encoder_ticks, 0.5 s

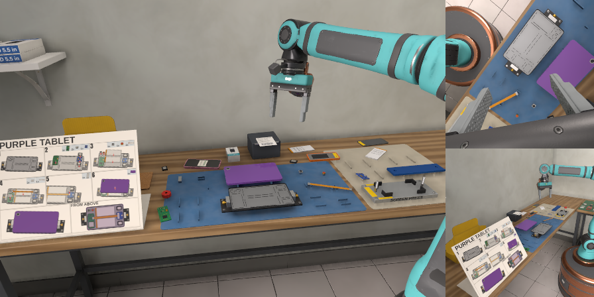R joints -21 -12 98 11 99 66, 464 201 289, -15 14 -98, 69 72 0, 85. Base. Camera -385 520 614, 89 -13 -43, -16 -99 -5
1807,1914,3165,2173,3171,2798,85,0,0,2048

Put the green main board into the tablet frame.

1646,1980,3136,2241,3057,3130,85,0,0,2048
